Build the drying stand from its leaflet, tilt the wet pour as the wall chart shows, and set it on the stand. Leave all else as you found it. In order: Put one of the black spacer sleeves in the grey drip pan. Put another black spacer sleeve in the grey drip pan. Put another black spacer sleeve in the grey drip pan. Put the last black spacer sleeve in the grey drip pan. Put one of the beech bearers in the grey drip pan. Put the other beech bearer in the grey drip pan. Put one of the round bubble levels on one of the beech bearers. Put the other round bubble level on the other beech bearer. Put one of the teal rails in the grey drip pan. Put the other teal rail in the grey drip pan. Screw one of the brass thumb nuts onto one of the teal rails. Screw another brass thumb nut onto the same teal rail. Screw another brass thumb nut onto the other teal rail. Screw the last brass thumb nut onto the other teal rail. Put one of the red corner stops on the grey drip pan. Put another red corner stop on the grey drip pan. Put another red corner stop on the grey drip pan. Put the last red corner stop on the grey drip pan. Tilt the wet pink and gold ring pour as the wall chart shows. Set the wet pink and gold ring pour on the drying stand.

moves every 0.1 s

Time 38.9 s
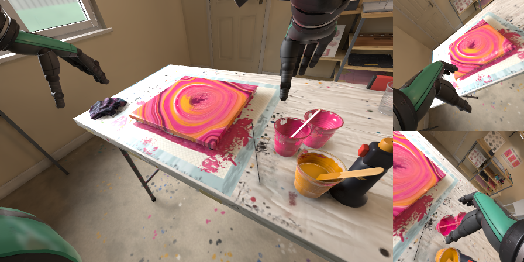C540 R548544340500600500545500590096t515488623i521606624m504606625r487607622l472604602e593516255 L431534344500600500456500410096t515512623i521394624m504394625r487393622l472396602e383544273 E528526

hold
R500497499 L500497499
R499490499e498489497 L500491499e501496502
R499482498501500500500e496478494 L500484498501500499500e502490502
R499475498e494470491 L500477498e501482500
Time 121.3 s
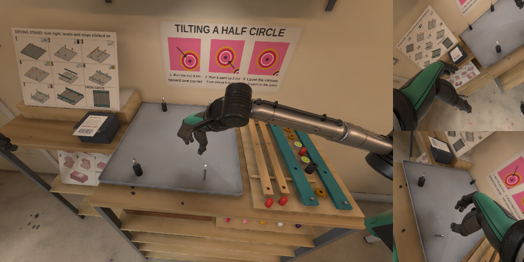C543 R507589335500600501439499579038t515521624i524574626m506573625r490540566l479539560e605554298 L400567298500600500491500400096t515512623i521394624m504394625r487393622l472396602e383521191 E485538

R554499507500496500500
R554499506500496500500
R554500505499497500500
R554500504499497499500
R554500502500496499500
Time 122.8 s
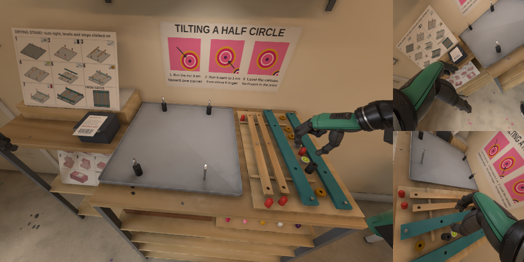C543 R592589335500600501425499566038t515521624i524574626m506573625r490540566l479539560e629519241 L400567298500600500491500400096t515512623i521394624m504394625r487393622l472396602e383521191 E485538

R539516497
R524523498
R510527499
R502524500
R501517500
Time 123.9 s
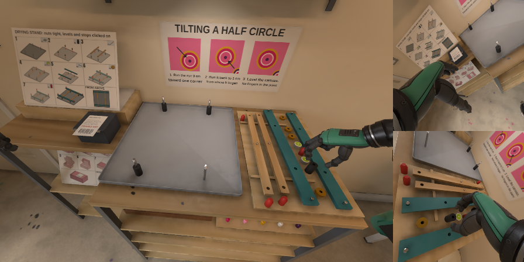C543 R604603334500600500423500564038t515521624i524574626m506573625r490540566l479539560e630522244 L400567298500600500491500400096t515512623i521394624m504394625r487393622l472396602e383521191 E485538

R499517499
R499518499
R500513500
R500507500
hold
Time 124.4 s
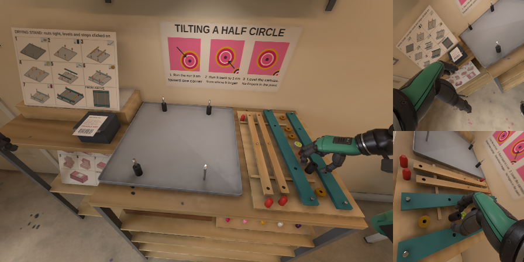C543 R604610333500600500423500564038t515521624i524574626m506573625r490540566l479539560e630524246 L400566298500600500491500400096t515512623i521394624m504394625r487393622l472396602e383521191 E485538

hold
Rt500502500i500497500m500497500
Rt500508500i500491500m500492500
Rt500512500i500488500m500488500
Rt500503500i500497500m500498500
Rt501505499i500497499m500497499r500500499l500500499
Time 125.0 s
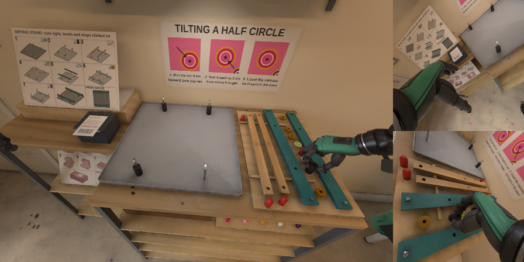C543 R604610333500600501423500564022t515529624i524565626m507565625r490540566l479539560e630524246 L400566298500600500491500400096t515512623i521394624m504394625r487393622l472396602e383521191 E485538

Rt501511497i499495498m500495498r500500497l500500497
Rt502517495i499491497m499491497
Ri499493498r500500497l501500497
Rm499492497r500500497
Rt501513496m500492497r500500497l501501498
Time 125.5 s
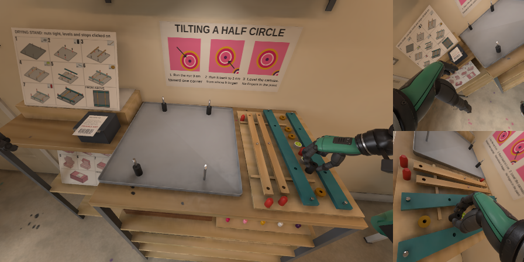C543 R604610333500600501423500564015t516533623i523562625m506564625r490540562l479539556e630524246 L400566298500600500491500400096t515512623i521394624m504394625r487393622l472396602e383521191 E485538

Ri499493498r500500497l500500498
Rr500500497l500500498
hold
R500498500r500501498l500501498
R500488500
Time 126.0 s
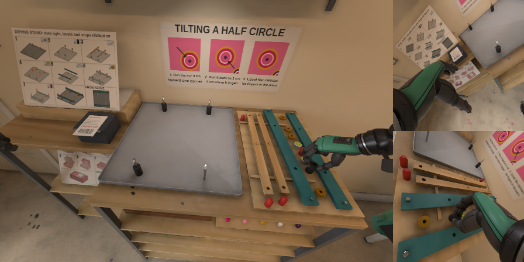C543 R603609333500600501423500564015t516532624i523561625m506563625r491541558l479540553e630524246 L400566298500600500491500400096t515512623i521394624m504394625r487393622l472396602e383521191 E485538

R500474500500499500500
R499461500500497500500r499501499l500501499
R496454499500494500500
R484456498500492501500
R471464497500491501500t500513495r500501499l500501499
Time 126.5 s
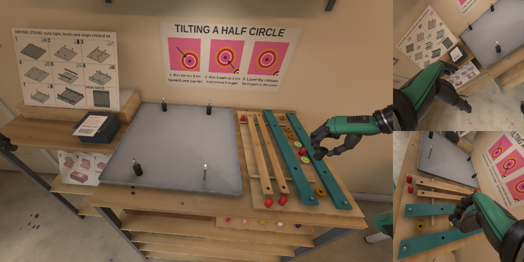C543 R599589333500600501418499557015t515532624i523561624m506563625r490542557l478541552e629521241 L400566298500600500491500400096t515512623i521394624m504394625r487393622l472396602e383521191 E485538

R458479497499490500500
R450492496499490500500
R447499495500490500500
R447500495500490500500
R447500495500490501500
